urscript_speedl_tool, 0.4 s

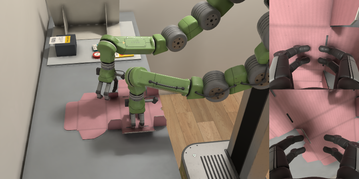R -124 941 1103, -5 99 -14, -30 -15 -94, 49, tips 18 -33 131, 18 32 131, -18 32 131, -18 -32 131. L 8 987 976, -1 100 0, 10 0 -99, 20, tips 18 18 130, 18 -18 130, -18 -18 131, -18 18 130. Base. Camera 987, 0 63 77, 100 0 0

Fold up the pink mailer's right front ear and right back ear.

speedl(in_tool([0.049, 0.057, 0.083, -0.10, 0.11, -0.67]), a=5) # right
rq_move(158) # right
set_thumb([0.000, 0.000, 0.000]) # right
set_index([0.000, 0.000, 0.000]) # right
set_middle([0.000, 0.000, 0.000]) # right
set_ring([0.000, 0.000, 0.000]) # right
speedl(in_tool([0.000, 0.000, 0.000, 0.00, 0.00, 0.00]), a=5) # left
rq_move(192) # left
set_thumb([0.000, 0.000, 0.000]) # left
set_index([0.000, 0.000, 0.000]) # left
set_middle([0.000, 0.000, 0.000]) # left
set_ring([0.000, 0.000, 0.000]) # left
set_base([0.000, 0.000, 0.000])
